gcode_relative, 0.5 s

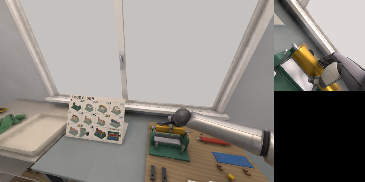R 561 -119 924, 0 0 -100, 100 0 0, 37, tips 13 13 105, 18 63 106, 3 63 105, -10 63 103. Base. Head 9 26. Camera 143 12 1364, 89 14 -44, 15 -99 0

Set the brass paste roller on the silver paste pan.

G91 G1 X-0.1 Y0.2 Z-35.4 A0.5 B0.2 C-0.1 S22.9
